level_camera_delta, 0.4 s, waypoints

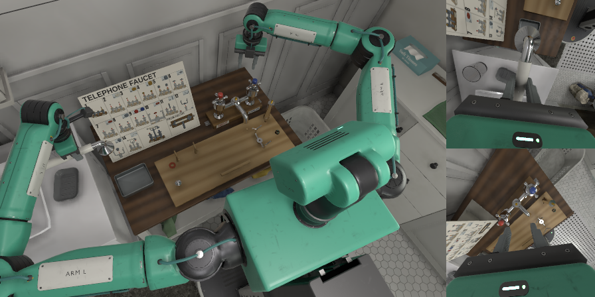R 145 797 791, 0 100 0, 99 0 -10, 43. L -405 799 387, 0 100 0, 49 0 -87, 23. Base. Camera 1141, 6 88 46, 100 -7 0

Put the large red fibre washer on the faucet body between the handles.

R395487397499522500500 L500499500500500500477
